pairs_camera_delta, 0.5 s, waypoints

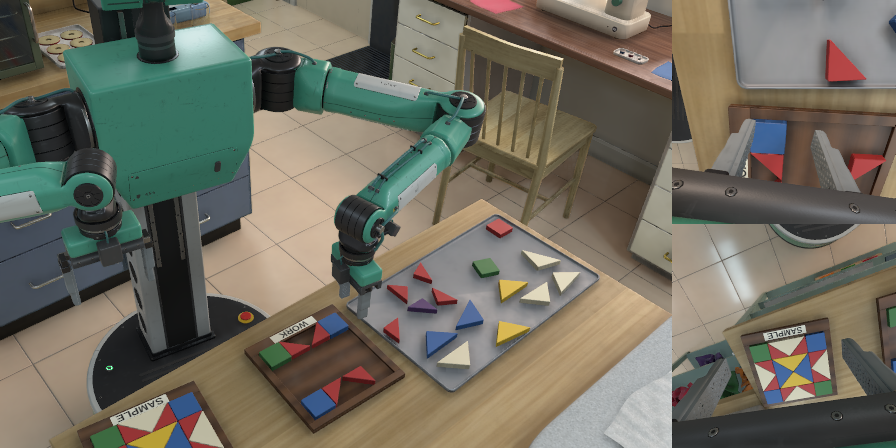R -364 98 1166, -4 78 62, 86 -29 41, 110. L 34 155 1417, -4 79 62, 51 55 -66, 56. Base. Camera 1853, 4 -79 -62

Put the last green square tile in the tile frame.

R: position x=+1 y=+0 z=+0 | L: position x=+164 y=-57 z=+83 rotation rx=+0.2 ry=+5.8 rz=+4.3
